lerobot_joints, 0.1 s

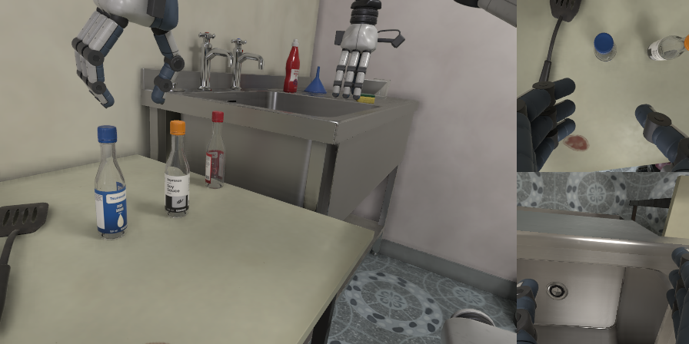R joints 155 53 49 111 -66 -79 -43, 542 -291 260, 0 0 -100, 0 100 0, 126, tips 0 -75 145, 23 74 147, 0 74 147, -23 74 147. L joints 135 24 56 67 -65 -68 100, 762 204 250, 22 -4 -97, -41 -91 -6, 59, tips 0 42 145, 23 -35 147, 0 -35 147, -23 -35 147. Torso joints 112. Camera 429 547 296, 35 -88 -31, -91 -40 9
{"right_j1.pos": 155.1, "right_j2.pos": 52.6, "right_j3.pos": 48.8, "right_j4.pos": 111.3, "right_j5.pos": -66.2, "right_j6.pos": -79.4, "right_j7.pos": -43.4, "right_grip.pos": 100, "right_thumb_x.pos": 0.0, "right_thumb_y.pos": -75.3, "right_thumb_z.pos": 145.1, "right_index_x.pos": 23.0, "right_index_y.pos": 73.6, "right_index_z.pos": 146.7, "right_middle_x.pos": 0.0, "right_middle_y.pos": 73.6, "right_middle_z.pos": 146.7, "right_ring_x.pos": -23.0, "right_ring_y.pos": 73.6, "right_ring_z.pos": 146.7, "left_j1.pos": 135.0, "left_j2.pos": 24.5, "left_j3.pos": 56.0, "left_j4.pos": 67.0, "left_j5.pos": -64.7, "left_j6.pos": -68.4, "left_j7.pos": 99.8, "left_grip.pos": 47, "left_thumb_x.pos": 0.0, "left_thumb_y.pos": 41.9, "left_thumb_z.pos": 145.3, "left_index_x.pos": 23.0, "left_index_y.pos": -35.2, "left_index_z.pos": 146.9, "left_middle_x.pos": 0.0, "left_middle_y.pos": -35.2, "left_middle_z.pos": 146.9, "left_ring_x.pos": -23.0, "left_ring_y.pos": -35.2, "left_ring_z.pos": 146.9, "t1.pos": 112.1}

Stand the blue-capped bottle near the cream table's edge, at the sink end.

{"right_j1.pos": 155.0, "right_j2.pos": 52.6, "right_j3.pos": 48.8, "right_j4.pos": 111.2, "right_j5.pos": -66.2, "right_j6.pos": -79.4, "right_j7.pos": -43.4, "right_grip.pos": 100, "right_thumb_x.pos": 0.0, "right_thumb_y.pos": -75.3, "right_thumb_z.pos": 145.1, "right_index_x.pos": 23.0, "right_index_y.pos": 73.6, "right_index_z.pos": 146.8, "right_middle_x.pos": 0.0, "right_middle_y.pos": 73.6, "right_middle_z.pos": 146.8, "right_ring_x.pos": -23.0, "right_ring_y.pos": 73.6, "right_ring_z.pos": 146.8, "left_j1.pos": 131.0, "left_j2.pos": 19.8, "left_j3.pos": 57.2, "left_j4.pos": 57.2, "left_j5.pos": -64.3, "left_j6.pos": -66.1, "left_j7.pos": 91.0, "left_grip.pos": 42, "left_thumb_x.pos": 0.0, "left_thumb_y.pos": 34.9, "left_thumb_z.pos": 144.3, "left_index_x.pos": 23.0, "left_index_y.pos": -29.2, "left_index_z.pos": 146.0, "left_middle_x.pos": 0.0, "left_middle_y.pos": -29.2, "left_middle_z.pos": 146.0, "left_ring_x.pos": -23.0, "left_ring_y.pos": -29.2, "left_ring_z.pos": 146.0, "t1.pos": 112.1}
